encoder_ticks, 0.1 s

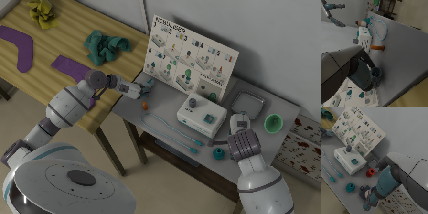R joints 72 35 -50 122 47 -85 31, 638 -13 1001, 0 0 -100, 82 58 0, 119, tips 21 -14 152, 30 130 154, 6 130 155. L joints 6 41 20 106 85 -55 -106, 593 498 811, 70 12 -71, -23 97 -7, 18, tips 22 -31 152, 24 -84 154, 9 -54 89. Torso joints 479. Base. Camera 170 -289 2220, 26 41 -88, 74 -66 -9
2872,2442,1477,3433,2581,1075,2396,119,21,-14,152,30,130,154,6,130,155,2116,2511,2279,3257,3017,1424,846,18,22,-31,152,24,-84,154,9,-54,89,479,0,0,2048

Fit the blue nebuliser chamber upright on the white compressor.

2872,2442,1477,3433,2581,1075,2396,119,21,-14,152,30,130,154,6,130,155,2114,2518,2285,3269,3017,1421,861,3,25,-65,141,29,-50,142,9,-54,85,479,0,0,2048
